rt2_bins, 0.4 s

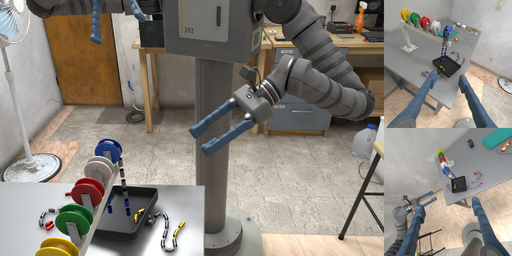R 422 -93 1192, 52 50 -69, 25 -86 -43, 124. L 512 190 985, 61 -61 -51, -68 -73 5, 59. Camera 1062 444 1361, -77 -40 -50, -45 89 -1

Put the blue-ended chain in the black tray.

0 128 128 128 128 128 128 0 185 96 108 138 130 134 165
